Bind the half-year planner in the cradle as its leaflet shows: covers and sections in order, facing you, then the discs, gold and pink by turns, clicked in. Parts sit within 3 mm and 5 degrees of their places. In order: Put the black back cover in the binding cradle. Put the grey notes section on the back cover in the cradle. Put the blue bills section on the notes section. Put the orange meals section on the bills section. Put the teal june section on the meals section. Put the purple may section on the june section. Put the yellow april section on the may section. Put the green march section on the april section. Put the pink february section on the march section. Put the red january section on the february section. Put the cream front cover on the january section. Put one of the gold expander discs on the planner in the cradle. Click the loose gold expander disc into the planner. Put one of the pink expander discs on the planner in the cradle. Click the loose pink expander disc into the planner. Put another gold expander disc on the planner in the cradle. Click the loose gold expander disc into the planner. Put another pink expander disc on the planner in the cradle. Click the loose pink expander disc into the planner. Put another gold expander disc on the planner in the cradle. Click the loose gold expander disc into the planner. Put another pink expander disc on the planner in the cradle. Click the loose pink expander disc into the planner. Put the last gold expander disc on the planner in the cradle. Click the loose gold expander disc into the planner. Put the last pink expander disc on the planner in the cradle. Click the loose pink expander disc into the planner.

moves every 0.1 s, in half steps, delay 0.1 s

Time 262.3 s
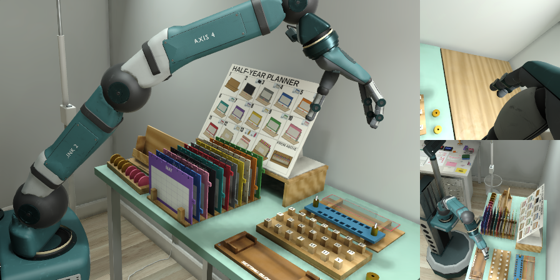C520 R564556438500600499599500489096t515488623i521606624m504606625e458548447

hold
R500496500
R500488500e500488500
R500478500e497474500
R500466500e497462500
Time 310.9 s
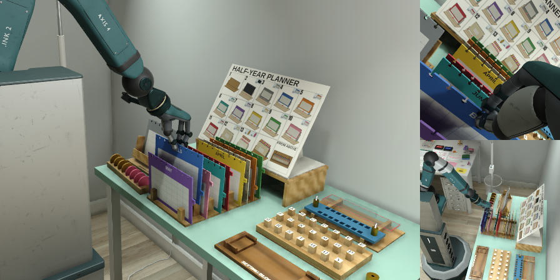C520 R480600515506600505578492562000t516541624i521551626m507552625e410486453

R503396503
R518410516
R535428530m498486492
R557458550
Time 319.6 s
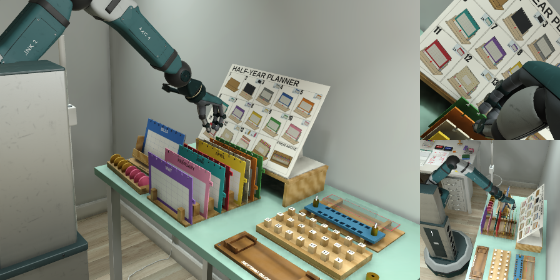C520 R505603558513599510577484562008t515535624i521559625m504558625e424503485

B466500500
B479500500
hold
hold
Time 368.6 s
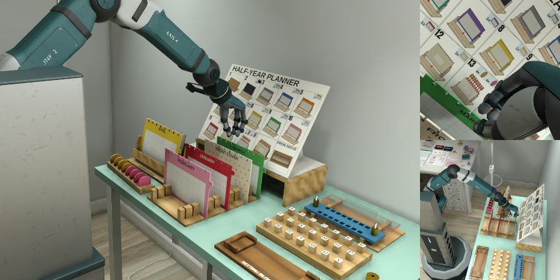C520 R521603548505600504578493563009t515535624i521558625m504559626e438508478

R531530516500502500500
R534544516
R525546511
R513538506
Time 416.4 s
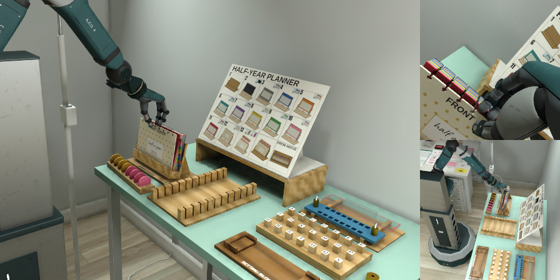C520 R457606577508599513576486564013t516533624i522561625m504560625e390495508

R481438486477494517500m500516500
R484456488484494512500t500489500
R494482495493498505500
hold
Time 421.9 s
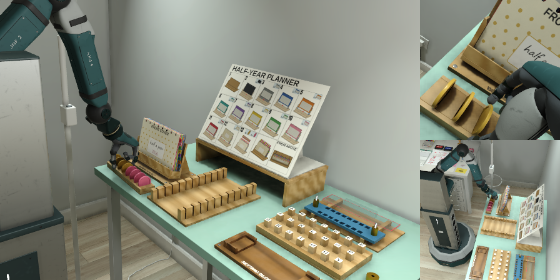C520 R432643569485599507581508559035t515513624i515581625m506544574e398507523

Rt500506500i500495500
Rt500504500i500495500
Rt500499500i500495500
hold
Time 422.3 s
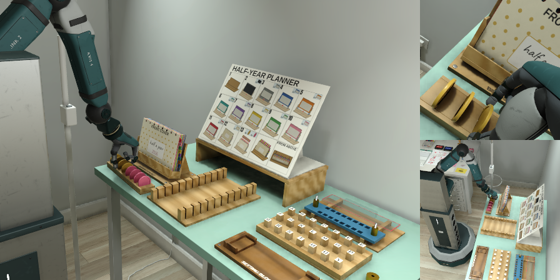C520 R432643569485599507581508559027t515518624i515576625m506544574e398507523

Rt500502500i500498500
Rt501507499i501495499m500500498
Rt501511498i501491498m500500497
Ri501490498m500500497
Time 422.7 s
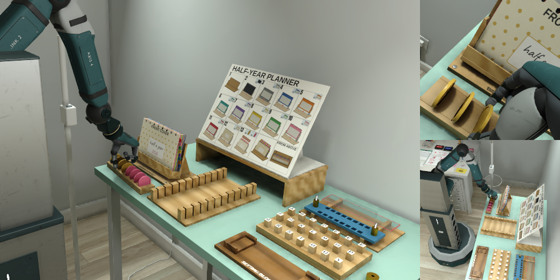C520 R432643569485599507581508559026t515518624i515574625m506544574e398507523

Rt500510499i501490499m500500497
R500496500m500500497
R500490500m500500497
R500484500i501490498m500500497
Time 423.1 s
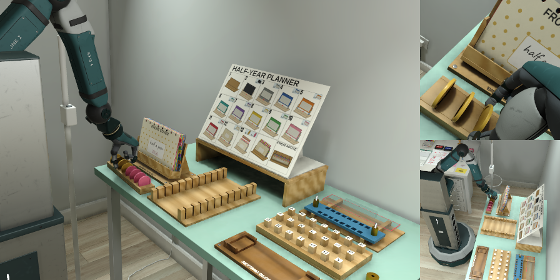C520 R432643569485599507581508559025t515519624i515573625m506544570e398507522

R500480500
R498474499500500500500t501510498m500500497
R500466500
R500460500m500500497
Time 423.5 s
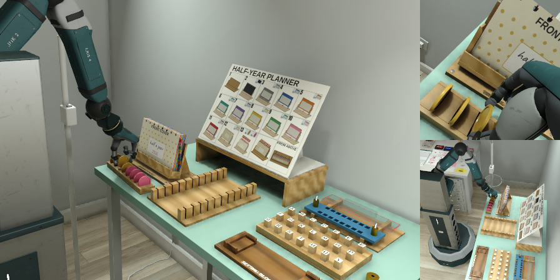C520 R432638569486599507581507559025t515519624i515573625m506544567e396504520

R500462500
R500476500
Rm500501498
hold
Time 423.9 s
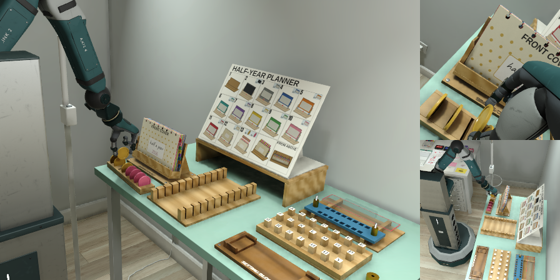C520 R432631569486599508581507559025t515519624i515573625m506544564e392499516

hold
R505472512
R514442526
R521420534499498502500
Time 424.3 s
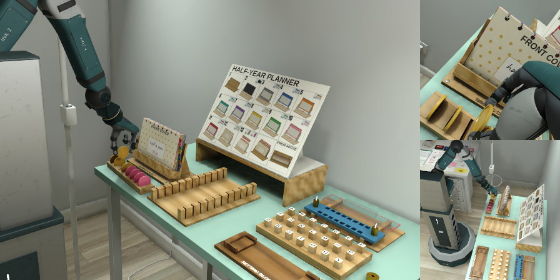C520 R433629570485599507580507559025t515519624i515573625m506545562e391498515

R524410540
R525406544499498502500
R529412549499496502500
R538436563
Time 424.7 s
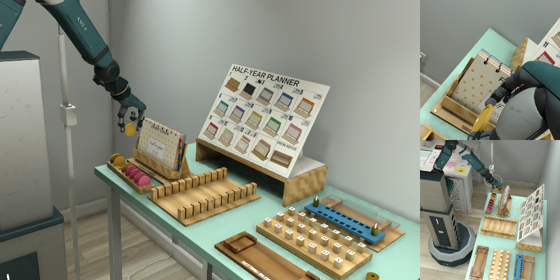C520 R438611579485599507580509560025t515519624i515573625m506545562e385493509

R548462579499496502500
R555486589497496500500
R552498586497496500500
R532510557
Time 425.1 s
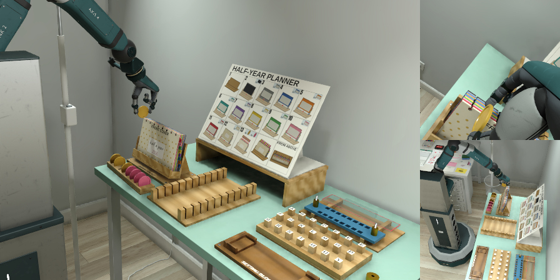C520 R447601594483599504578511562025t515519624i515573625m506545562e389497515

R510520525
R500514506501500498500
R498506499
hold
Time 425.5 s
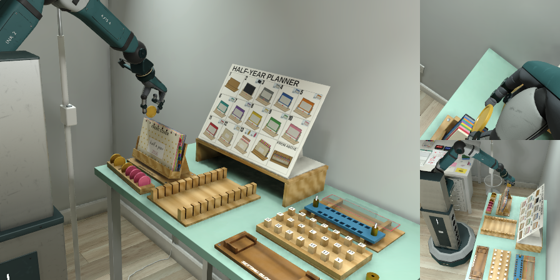C520 R452604602483598503577511563025t515519624i515573625m506545562e393503521

hold
R501502498
R500506497
R500508497
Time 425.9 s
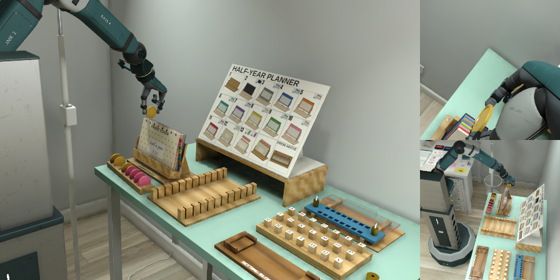C520 R452604601483599503577511563025t515519624i515573625m506545562e393503521

R498506499
R498508499
R498508499
hold
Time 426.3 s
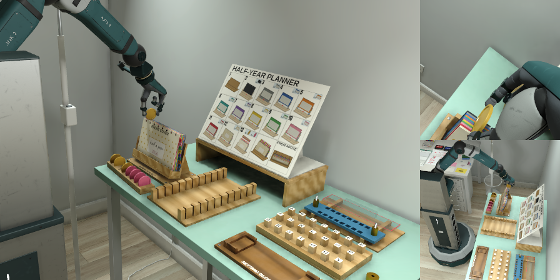C520 R451606601483599503577511563025t515519624i515573625m506545562e393503521

hold
hold
R498502499t501505499i501495499
R498506499t499500500i500499500
R498506499t500498500i500502500
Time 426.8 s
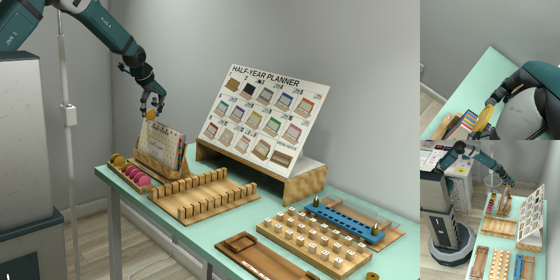C520 R451607601483599503577511563026t515518624i515573625m506545562e394503521

Rt500496500i500504500
hold
Rt500498500i500503500m500500501
R502500501493500505500m500499505
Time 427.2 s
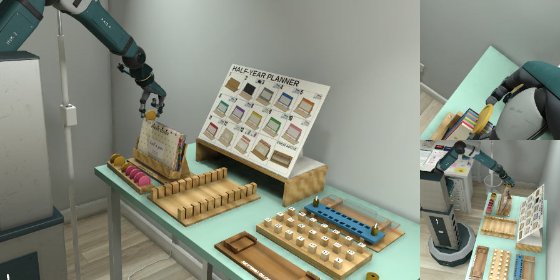C520 R451607601483599503577511563031t515515624i515577625m506545562e394503521

R502498501488498508500m500499506
R502498504485496511500t500501500m500500506
R502498504485496511500m500500506
R502490501m500500505
